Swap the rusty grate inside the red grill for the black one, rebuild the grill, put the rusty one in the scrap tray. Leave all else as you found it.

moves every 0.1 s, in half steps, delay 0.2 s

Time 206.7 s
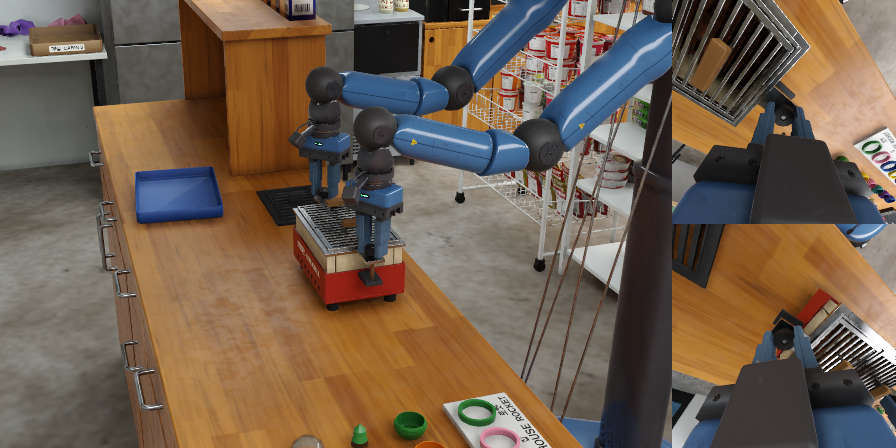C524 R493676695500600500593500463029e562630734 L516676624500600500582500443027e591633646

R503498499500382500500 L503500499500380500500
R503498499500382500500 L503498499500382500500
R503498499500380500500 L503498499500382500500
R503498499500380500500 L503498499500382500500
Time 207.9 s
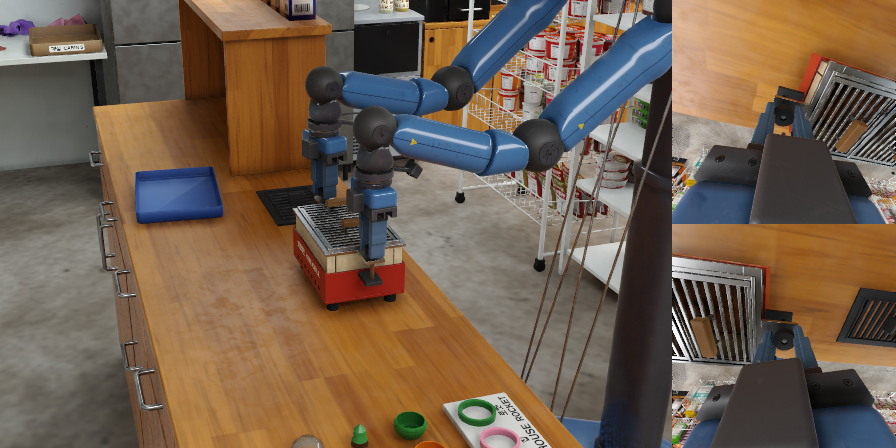C524 R493676694500600500433500575029e562630733 L516676623500600500452500588027e591633646

R503498502500382500500 L504498500500380500500
R503498502500380500500 L504498500500382500500
R502498501500380500500 L503498502500382500500
R502498501500382500500 L503498502500380500500
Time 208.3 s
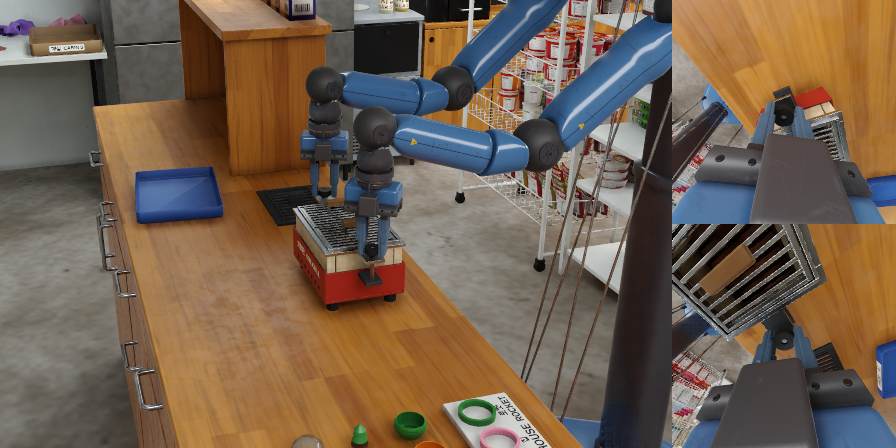C524 R493676694500600500400500495029e562630733 L516676623500600500401500517027e591633646

R502498501500382500500 L503498502500380500500
R502498501500382500500 L502498501500382500500
R502498501500382500500 L502498501500382500500
R502498501500390500500 L502498501500390500500
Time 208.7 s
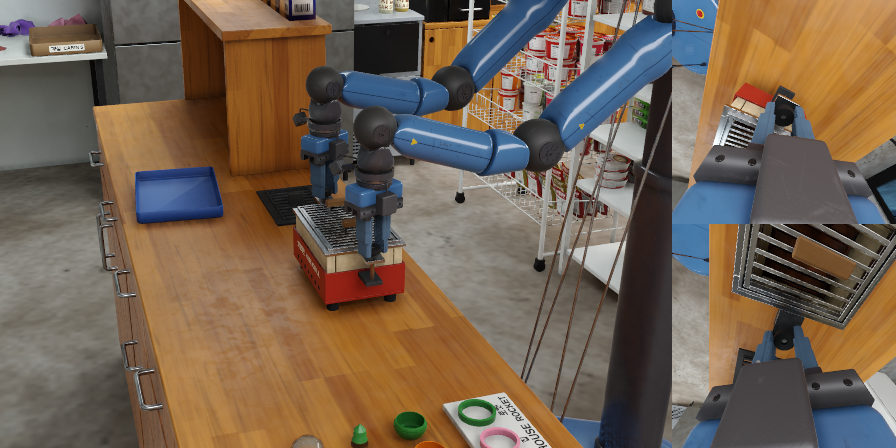C524 R494676694500600500451500413029e562630734 L516676623500600500433500425027e591633646

R502498501500430500500 L502498501500432500500
L502498501500476500500
R502498501500496500500
hold
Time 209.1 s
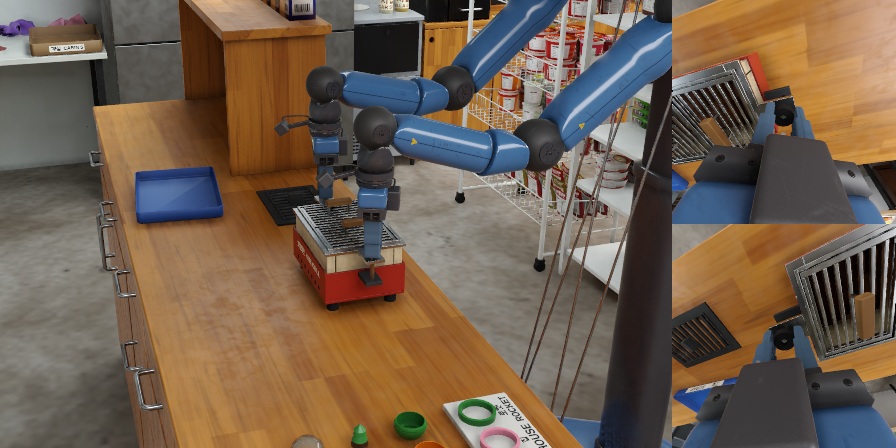C524 R494676694500600500512500401029e562630734 L516676623500600500489500401027e591633646

hold
R502498501500502500510 L502498501500502500510
R502498501500506500508 L502498501500504500509
R502498501500516500500 L502498501500516500500
R502498501500532500500 L502498501500534500500
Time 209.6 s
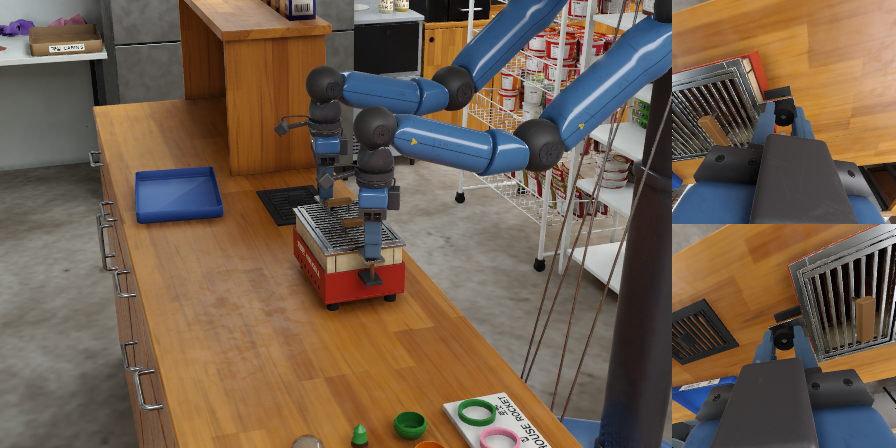C524 R494676694500600500512500401029e562630734 L516676623500600500490500401027e591633646

R500498500500568500500 L502498501500568500500
R500498500500602500500 L500498500500600500500
R500498500500616500500 L500500500500614500500
R500500500500618500500 L500500500500618500500
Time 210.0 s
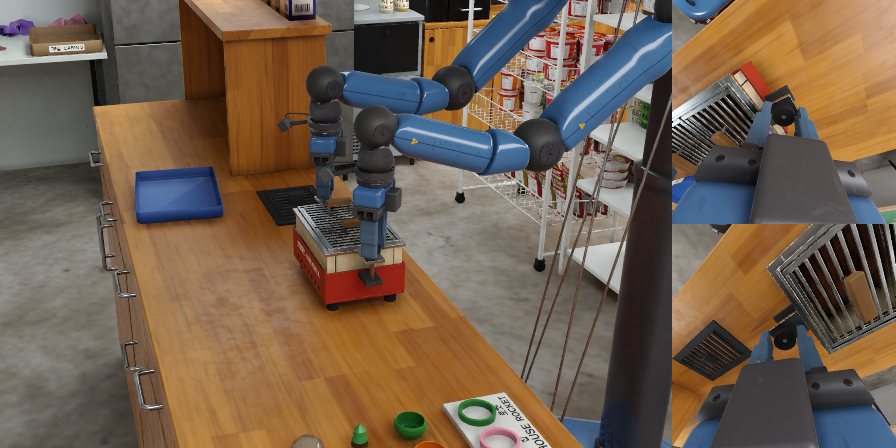C524 R494676694500600500474500403037e562630734 L516676624500600500453500412036e591633646

R500500500500618500500 L500500500500620500500
R502500501500618500500 L500500500500618500500
R502500501500618500500 L503500499500618500500
R502500501500618500500 L503498499500618500500
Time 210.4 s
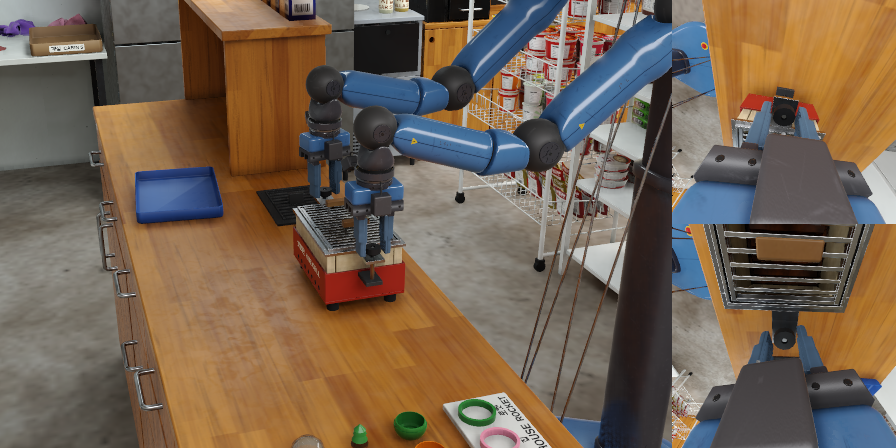C524 R493676694500600500405500470037e562630734 L516676624500600500400500492036e591633646

R500498500500618500500 L502498501500618500500
R500498500500618500500 L500500500500618500500
R500500500500618500500 L500500500500618500500
R500500500498618499500 L500500500500618500500
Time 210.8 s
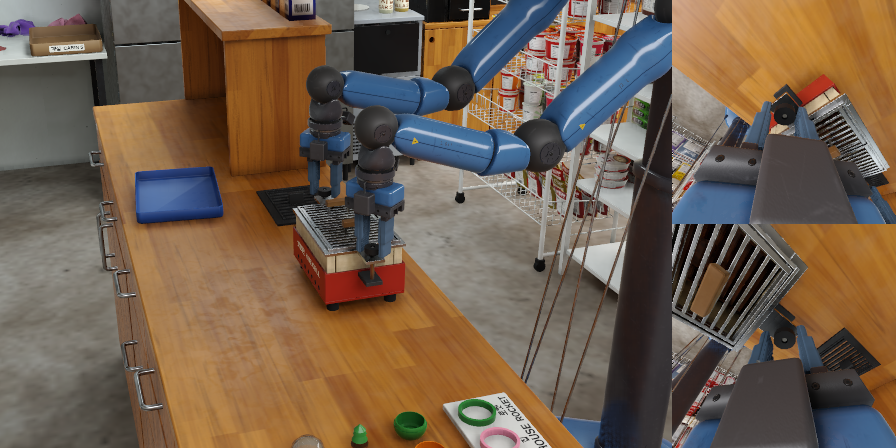C524 R494676695500600500411500546037e562630734 L516676624500600500424500564036e591633646

R500500500498620499500 L500500500500620500500
R502498501500620500500 L502500501498620499500
R502498501500618500500 L502498501498618499500
R501500498500618500500 L502498501500618500500
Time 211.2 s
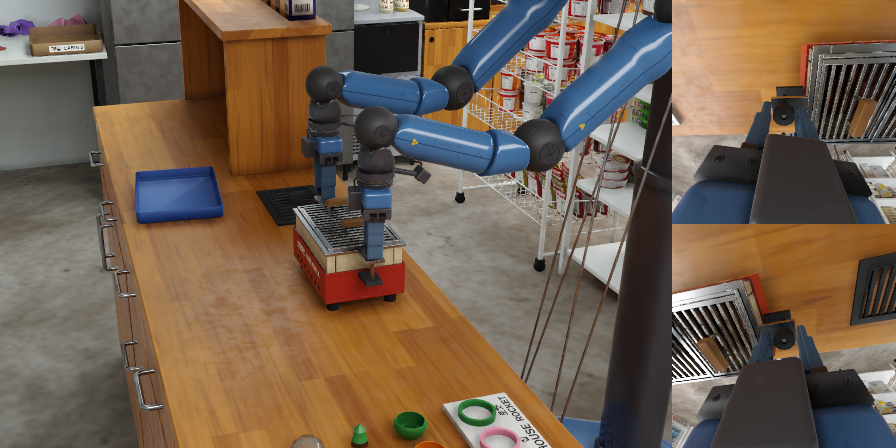C524 R493676695500600500492500600037e562630734 L516676623500600500514500599036e591633646

R500500500500618500500 L500500500500618500500
R500500500500610500500 L500500500500610500500
R502500501500568500500 L500500500500568500500
R502500501500524500500 L500498500500524500500
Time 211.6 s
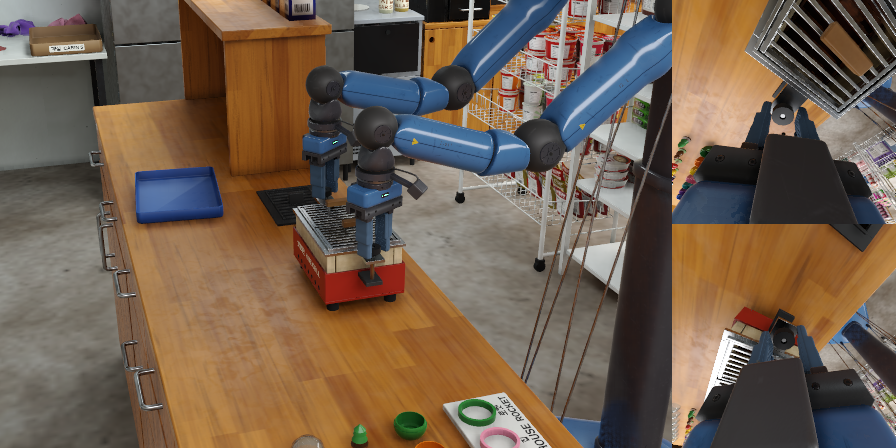C524 R493676694500600500564500577037e562629733 L516676623500600500579500561036e591633646

hold
R500498500
R500498500500500500464 L502500501500500500464
R500498500500498500500 L502500501500498500500
R500500500500494500500 L500500500500494500500
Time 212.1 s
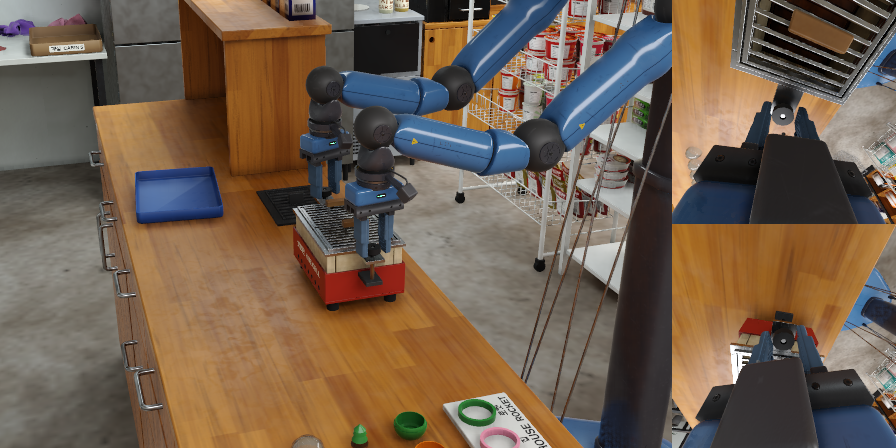C524 R494676694500600500578500562037e562630734 L516676623500600500590500544036e591633646

R500500500500484500500 L500500500500484500500
R502500501500468500500 L502500501500466500500
R502500501500432500500 L502498501500432500500
R502498501500398500500 L502498501500400500500
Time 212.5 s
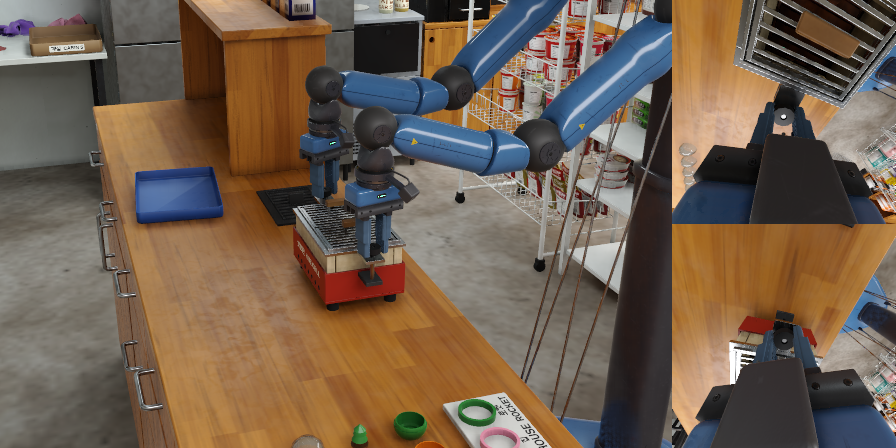C524 R493676694500600500572500569027e562629733 L516676623500600500586500552028e591633646

R502498501500384500500 L502498501500384500500
R502498501500382500500 L502498501500382500500
R502498501500382500500 L503498499500382500500
R502498501500382500500 L503498499500380500500
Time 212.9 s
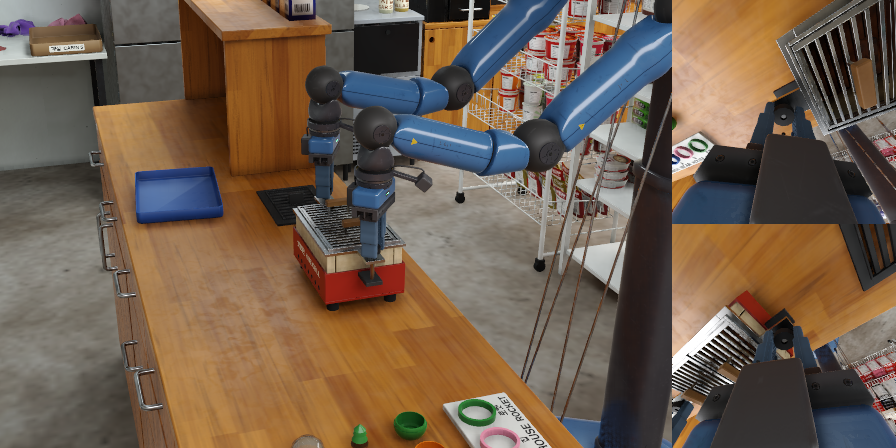C524 R493676694500600500506500600027e562629733 L516676623500600500527500596028e591633646

R502498501500382500500 L503498499500380500500
R502498501500380500500 L503498499500382500500
R502498501500380500500 L503498499500382500500
R502498501500382500500 L503498499500382500500
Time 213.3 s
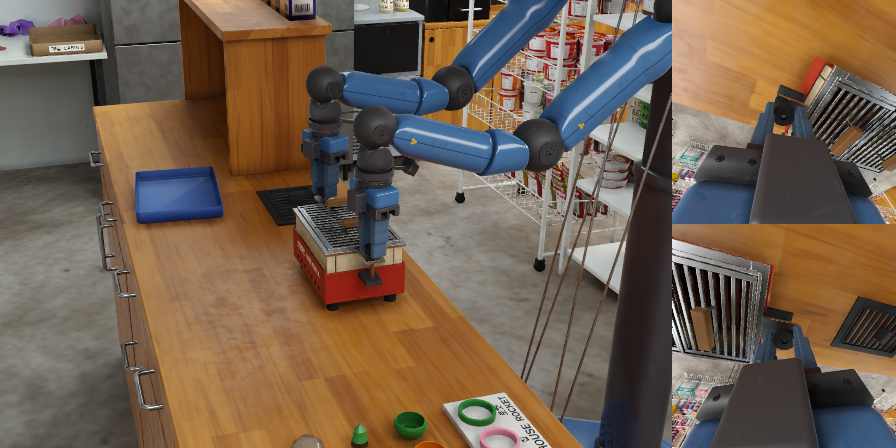C524 R493676694500600500426500567027e562630733 L516676624500600500442500581028e591633646

R502498501500382500500 L503498499500382500500
R502498501500382500500 L503498499500380500500
R502498501500382500500 L503498499500380500500
R502498501500382500500 L503498499500382500500
